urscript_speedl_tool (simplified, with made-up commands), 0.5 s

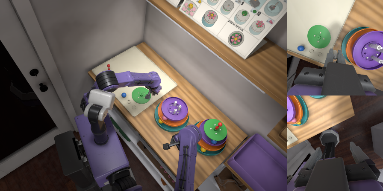R 255 1001 315, 0 100 0, 43 0 -90, 94. L 165 1180 770, 13 97 21, 83 1 -56, 15. Base. Camera 1367, 7 84 53, 100 -8 0

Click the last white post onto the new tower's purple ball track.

right: speedl(in_tool([0.000, 0.000, 0.000, 0.00, 0.00, 0.00]), a=5)
right: rq_move(0)
left: speedl(in_tool([0.013, 0.205, 0.009, -0.09, -0.01, 0.37]), a=5)
left: rq_move(255)
set_base([0.000, 0.000, 0.000])
